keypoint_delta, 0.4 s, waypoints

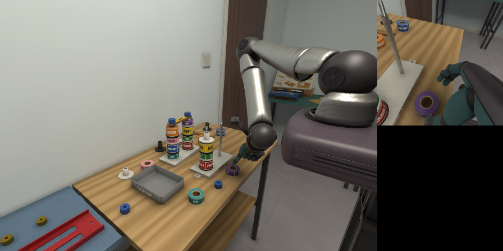R 205 404 688, -37 87 33, 66 0 75, 68, tips 15 5 124, 24 88 125, 6 88 125, -10 40 66, -22 39 60. Base. Camera 1283, 0 35 94, 100 0 0

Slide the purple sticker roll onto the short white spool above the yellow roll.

R498523494497498514516498508t500500500i500500500m500500500r500500500l500500500
